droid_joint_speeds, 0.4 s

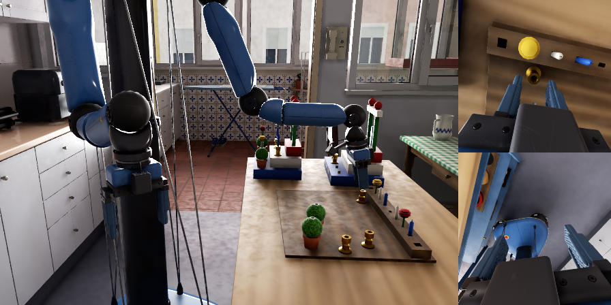R joints 0 8 101 0 -109 0, 480 -216 166, 0 0 -100, 0 -100 0, 94. L joints 41 15 75 -3 -79 12, 443 549 77, 12 16 -98, 80 -60 0, 40. Torso joints 830. Base. Camera 1123 -431 495, -80 54 -27, 56 83 0

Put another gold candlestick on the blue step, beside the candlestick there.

[0.00, 0.00, 0.00, 0.00, 0.00, 0.00, 0.00, 0.01, 0.04, -0.17, 0.00, 0.13, 0.00, 0.57, 0.000, 0.000, 0.000, 0.000]
